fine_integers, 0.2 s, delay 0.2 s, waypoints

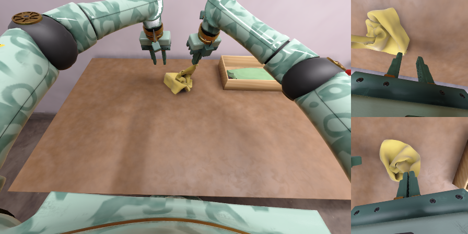R 675 -51 148, 28 19 -94, 43 -90 -5, 2. L 682 106 136, 16 -3 -99, 1 100 -3, 33. Base. Camera 169 4 480, 54 3 -84, 6 -100 0
67505,-5117,14850,-29102,-6370,-4762,186,68160,10620,13641,81,29820,-483,3325,0,0,0

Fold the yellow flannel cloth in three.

64511,-5299,21850,-29870,-4093,-4762,259,68104,10705,13679,68,29855,-499,3399,-5,68,-3
